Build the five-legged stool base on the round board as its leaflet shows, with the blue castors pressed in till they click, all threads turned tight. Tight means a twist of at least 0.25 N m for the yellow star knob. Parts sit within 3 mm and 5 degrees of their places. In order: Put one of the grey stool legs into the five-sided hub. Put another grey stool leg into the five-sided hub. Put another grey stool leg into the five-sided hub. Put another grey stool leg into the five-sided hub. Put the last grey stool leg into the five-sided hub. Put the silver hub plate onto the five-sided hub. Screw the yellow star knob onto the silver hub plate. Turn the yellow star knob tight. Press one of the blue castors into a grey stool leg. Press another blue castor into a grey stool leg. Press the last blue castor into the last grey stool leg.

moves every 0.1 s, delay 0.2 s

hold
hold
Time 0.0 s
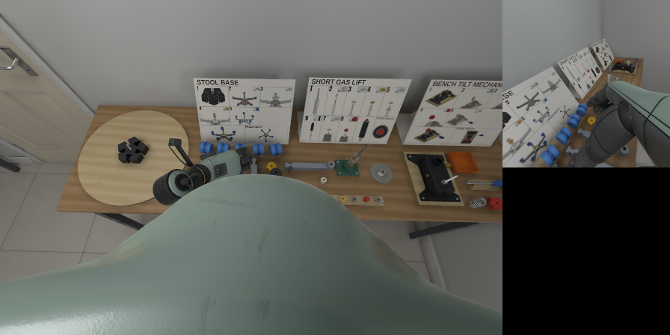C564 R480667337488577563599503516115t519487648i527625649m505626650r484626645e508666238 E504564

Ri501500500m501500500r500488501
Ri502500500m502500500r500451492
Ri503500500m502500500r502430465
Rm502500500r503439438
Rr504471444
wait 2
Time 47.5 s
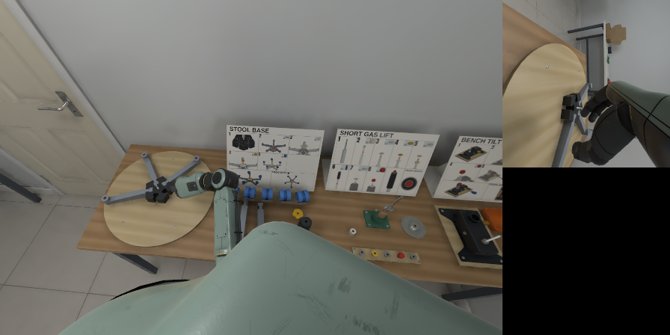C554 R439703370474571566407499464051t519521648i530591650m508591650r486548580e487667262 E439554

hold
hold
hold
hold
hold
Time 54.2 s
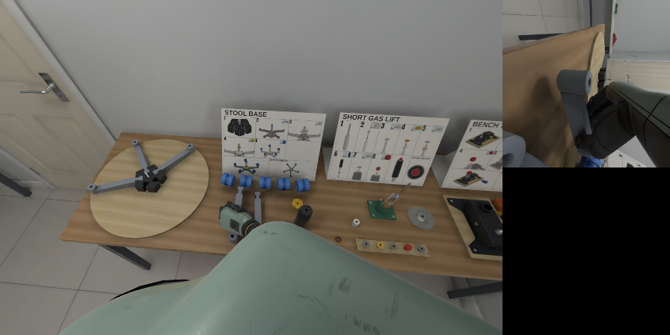C554 R484701341510562578401500513020t520534648i531573650m508573650r486550571e484668214 E439554

R457481510499499501500r500501498
R454486513r500502499
R452489515500498501500
R450494515
R449499515
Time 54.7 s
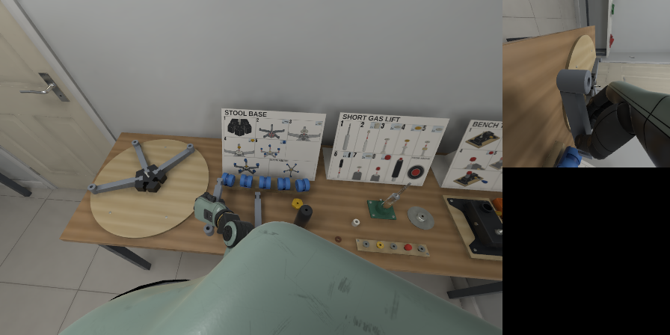C554 R463692346509563577401500512020t519534648i530573650m508573650r486552568e492669218 E439554

R448502513
R448504511
R447506508500498500500
R446507506
R446507504
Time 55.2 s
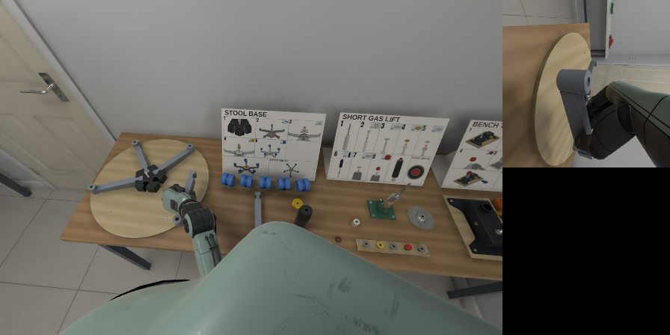C554 R435693354509563578401500511020t519534648i530573650m508573650r486552568e492670232 E439554

R447507501501499501500
R447506498
R446504496501499500500
R450504494
R456506493
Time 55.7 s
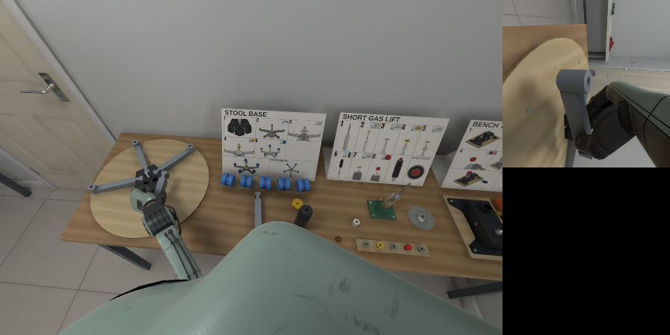C554 R405696355508562578400501510020t519534648i530573650m508573650r486552568e483669244 E439554

R470507494
R484506496
R494505498
hold
hold
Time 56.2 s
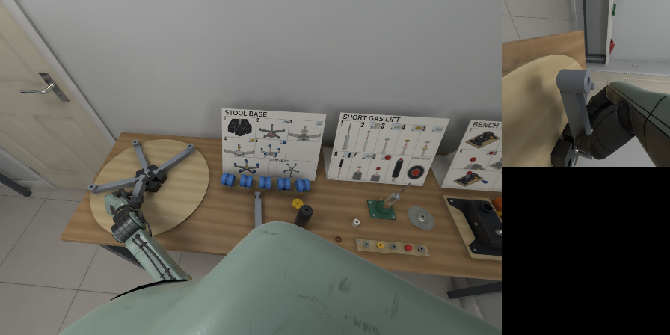C554 R388699352508561579400501510020t520534648i530573650m508573650r486552568e477668249 E439554

R500500500499499500500
R500500501498499500500
R500501501
R501501500498500500500
R501501500497500501500
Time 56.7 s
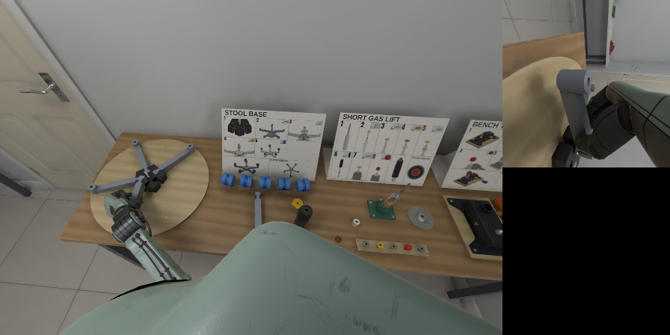C554 R388700352507562578400501508020t519534648i530573650m508573650r486552568e476668249 E439554

R500501501
R500504500499500500500
R500507500
R500513500
R500517499
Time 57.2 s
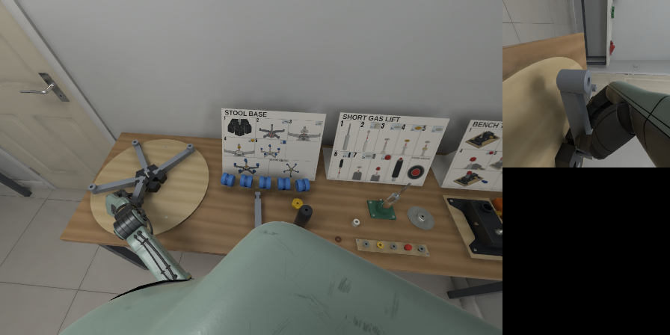C554 R388702352507565576400500508020t519534648i530573650m508573650r486552568e476668250 E439554

R500520500
R500521501
R500512501
hold
hold
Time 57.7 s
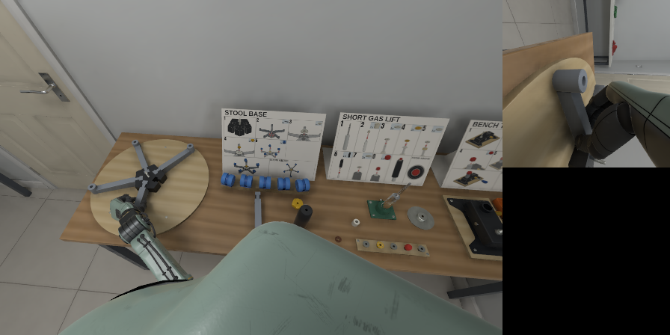C554 R388711352507565576400500508020t519534648i530573650m508573650r486552568e476668249 E439554

Rt501516496i499491497m499493497
R500500501t500499500i500499500m500499500
Ri500501500m500501500
R500499501
R500494501t500501500i500501500m500501500
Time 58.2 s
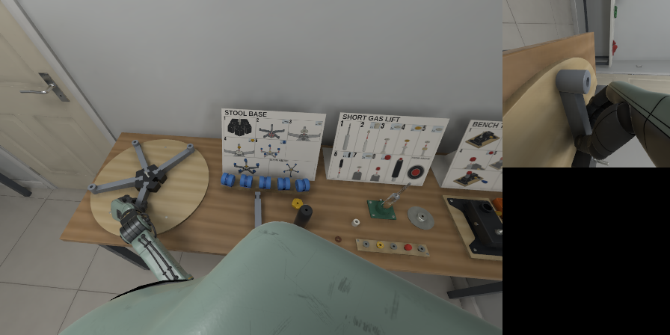C554 R388711352506565576400500508023t519531649i530573651m508574650r486552568e476668250 E439554

R500487500t500500499i500501500m500501500
R501477500t500496500i500505500m500505500r500500501
R503469499t500493500i500511500m500510500r500498505
R511472499t500491500i500512499m500512500r500499506
R523480498499499500500t500491500i500512499m500512500r500499506
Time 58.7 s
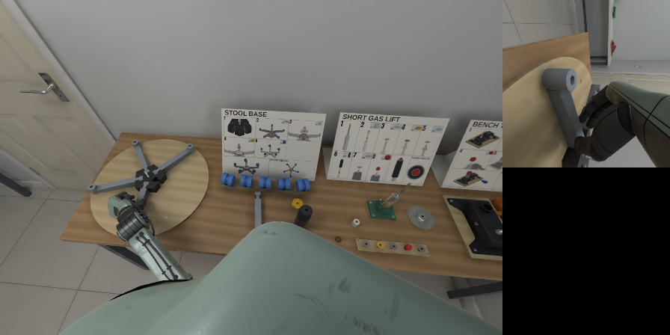C554 R388702352506565576400500508032t519528648i530579651m508579650r486552569e477668250 E439554

R536489497t500495500r500499506
R546496496498500500500t500498500r500498505
R551501495498500500500r500498504
R552502495498499500500t500501500
R552502496
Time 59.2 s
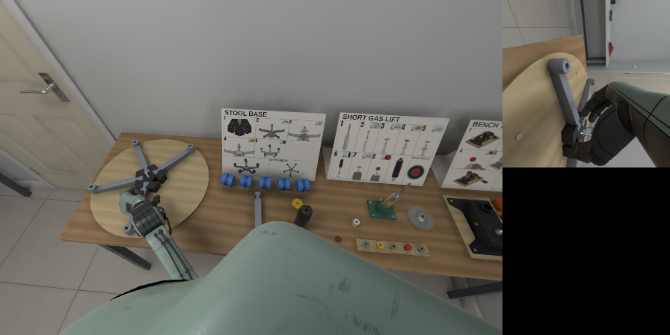C554 R408696350505567574400500506052t519520648i530591650m508591650r487549578e487670241 E439554

R552503496499500499500r500500501
R552503495498500499500
R552503495498500500500
R552503495498500500500
R552503494498500499500
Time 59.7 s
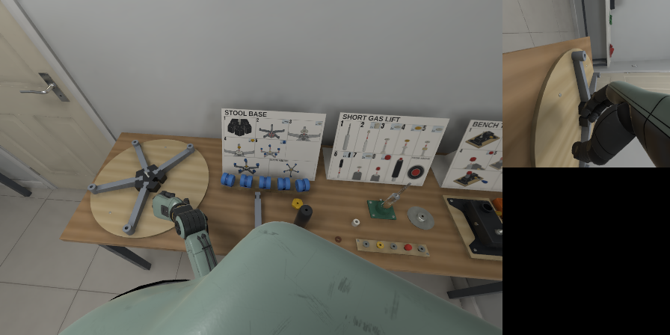C554 R437697346502569572400499504051t519521648i530591650m508591650r487548580e493670227 E439554

R551503494
R550504495498500499500
R549504495
R550504495498500499500
R551504495
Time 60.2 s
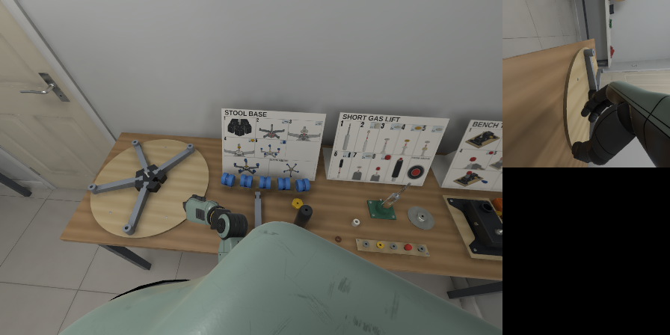C554 R464698343501571571400499502051t519521648i530591650m508591650r487548580e490669221 E439554

R552504495498501499500
R552504495497501499500
R552503494497500499500
R551503494
R548503495498500498500
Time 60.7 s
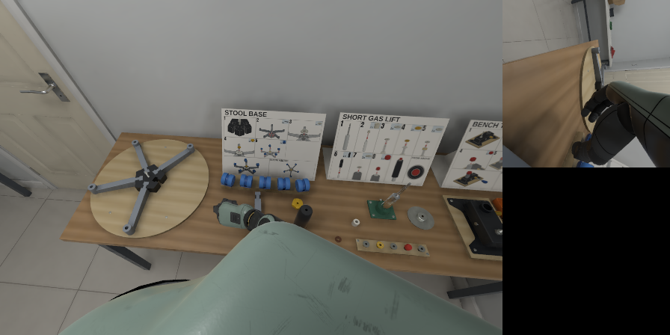C554 R492700339500573569400499501051t519521648i530591650m508591650r487548580e486670227 E439554

R538503496497500498500
R525502497
R513501499
R505501500
hold
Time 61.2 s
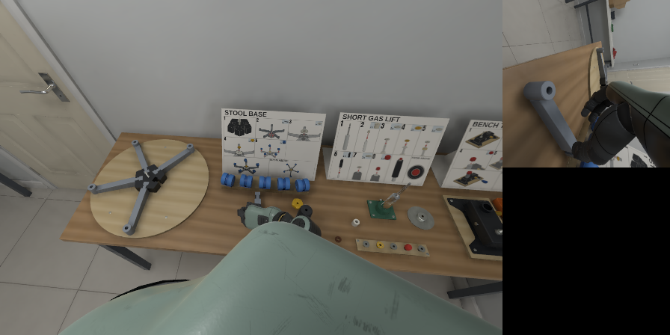C554 R509701336500574567400500500051t519521648i530591650m508591650r487548580e489670234 E439554

hold
R500510502t500501500m500499500
R500520504500501500500t500504500i500496500m500495500
R500524506t500505500
R500523506i500496500m500495500
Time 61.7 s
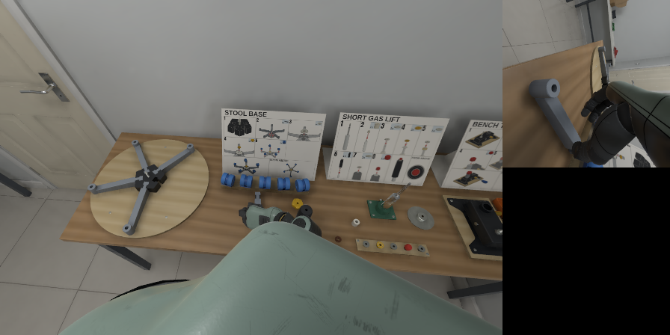C554 R510705337501574567400500501049t519522648i530591650m508590650r487548580e489670234 E439554

R500520505t500504500i500496500m500495500
R500516504t500503500i500496500m500495500
R500508502t500503500i500496500m500495500
R499502500t500504500i500496500m500495500
Rt500504500m500495500
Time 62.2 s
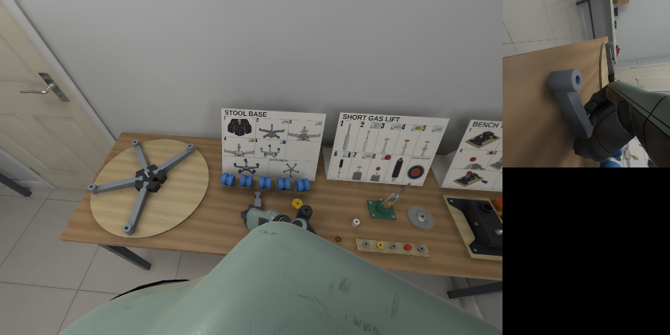C554 R510714340501574567400500501036t520528649i530584650m508581650r487548580e490670235 E439554

R500501500t500504500i501496500m500495500
Rt500504500i501496500m500495500
Rt500504500i501496500m500499500
Rt500501500i500495500
Rt500499500i500495500
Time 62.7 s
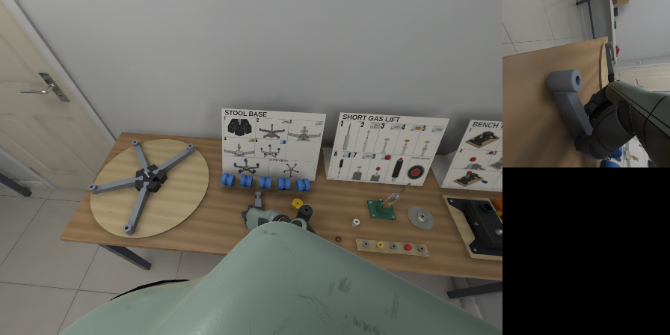C554 R509714340501574567400500501026t520533649i531581650m508576650r487548580e490670235 E439554

Ri500495500
Ri500494500
Ri500494500
Ri501493500
Rt500507499i500495499m500496499
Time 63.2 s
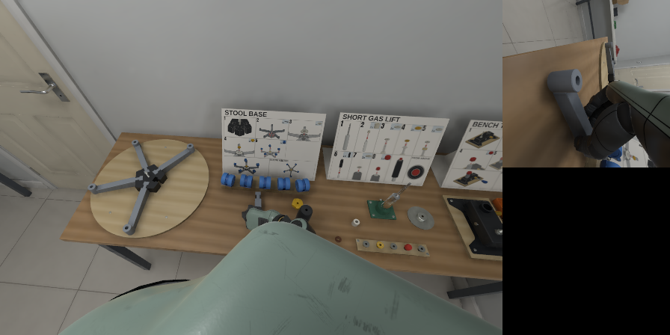C554 R509714340501574567400500501025t520532649i530576651m508576650r487548580e490670235 E439554

Rt501519495i499491496m500491496r500500497
Rt503530490i498486494m499486494r500500496
Rt503531489i498484494m499486494
Rt503531489r500500496
Ri498483494
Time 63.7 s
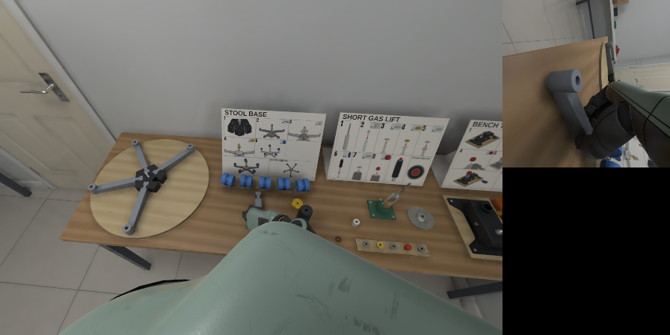C554 R509714340501574567400500501020t520535648i530574650m508574649r487549576e490670235 E439554

Rm499486494r500500497
R500501499r500501497
R500495499
R499488497r500501497
R495479496500499500500
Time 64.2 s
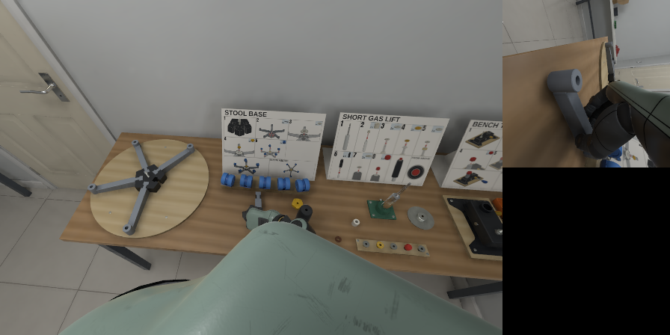C554 R509714340501574567400500501020t520535648i531574650m508574649r487549571e490670235 E439554

R489474494500496500500t503524493i498487496m500489496r500501497
R477478496500492500500t503524492
R466486498500488501500t503527491i497485495m499487495r500501498
R457492501500485501500t503530489i497483494m499486494r500501499
R453495504500483500500
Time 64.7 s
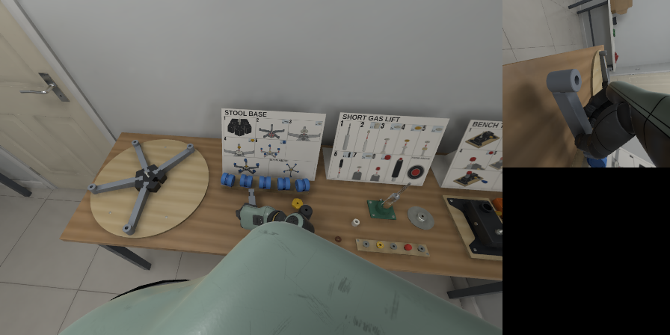C554 R499703338494574566400500490020t520535648i531574650m509574650r486551568e490670234 E439554

R452496507500482500500
R453496509500482501500
R454496512500482501500
R454496515500482501500
R454496518500482501500
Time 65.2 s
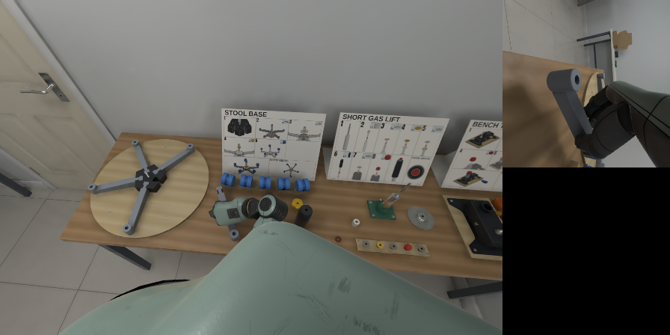C554 R473701342473575561409501459020t520535648i531574650m509574649r486551567e492670242 E439554

R454495520500482501500
R455495523500482501500
R456495525500482501500
R457494526500483501500
R458494527500483501500
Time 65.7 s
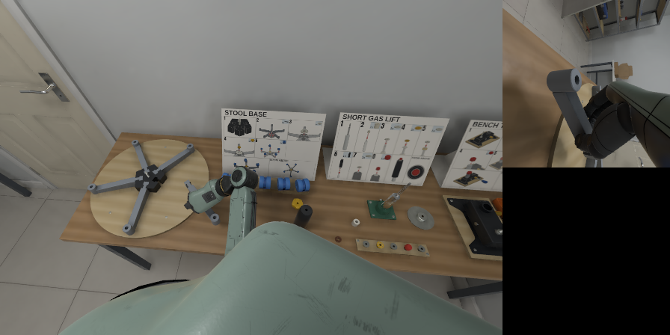C554 R447699353454575548427500431020t520535648i531574650m509574649r486551567e491666264 E439554

R460495526500483501500
R463496525500484500500
R467498522500486500500
R472501519500487500500
R480504513500491500500
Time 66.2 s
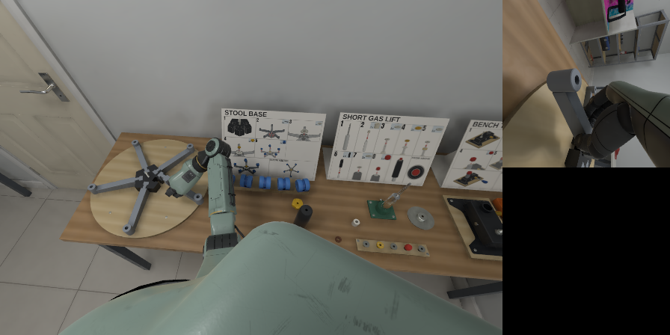C554 R425698366441574532451499413020t520535648i531574650m509574649r486551567e483653292 E439554

R490504506501496500500
R497503501501499500500
R500501500
R500500500500500500500
hold
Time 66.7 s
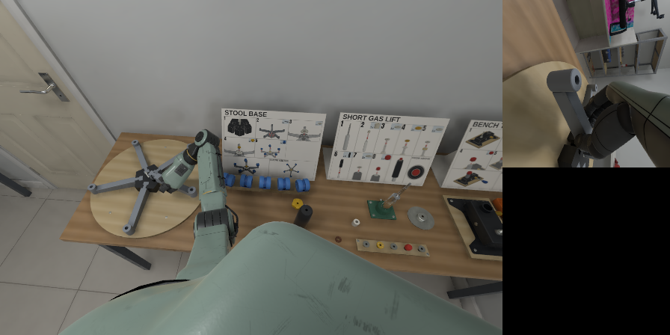C554 R419700370438574527460500409020t520535648i531574650m509574649r486551567e479646300 E439554

hold
hold
R501500500499499499500
R501502501
R501502501498499499500
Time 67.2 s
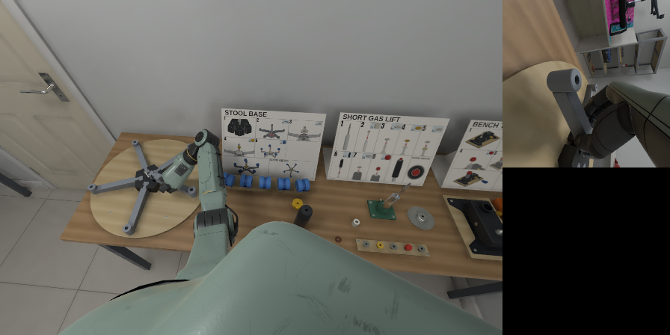C554 R419700370439574526460499408020t520535648i531574650m509574649r486551567e479646301 E439554

R501504500
R500506500
R500511499
R500515500
R500519500
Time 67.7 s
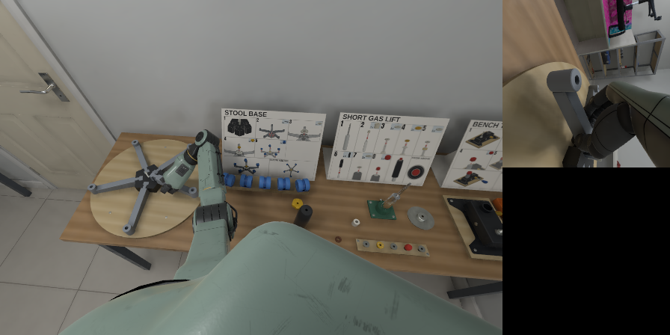C554 R420704370439575524461498408020t520535648i531574650m509574649r486551567e478644303 E439554

R500519500
R500513500
hold
R501501500
hold
